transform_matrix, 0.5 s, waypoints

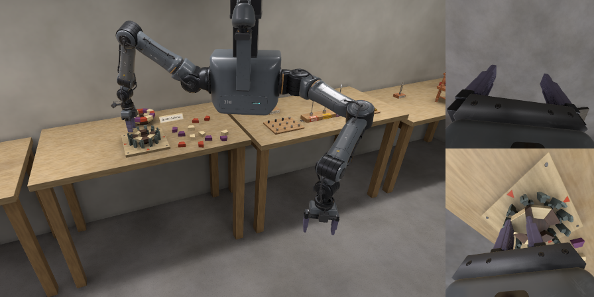R -26 -639 975, 0 0 -100, -100 -1 0, 29. L 534 340 880, 0 0 -100, 0 100 0, 94. Base. Camera 1459 113 1782, -85 -13 -51, -14 99 -2
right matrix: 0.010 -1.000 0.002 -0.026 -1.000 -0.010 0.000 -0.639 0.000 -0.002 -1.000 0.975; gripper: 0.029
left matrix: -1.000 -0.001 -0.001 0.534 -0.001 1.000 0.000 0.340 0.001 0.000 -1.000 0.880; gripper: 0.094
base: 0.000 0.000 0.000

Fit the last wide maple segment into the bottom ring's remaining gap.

right matrix: -0.218 -0.976 0.003 -0.106 -0.976 0.218 0.004 -0.581 -0.004 -0.002 -1.000 0.971; gripper: 0.020
left matrix: -1.000 -0.001 -0.001 0.534 -0.001 1.000 0.000 0.339 0.001 0.000 -1.000 0.880
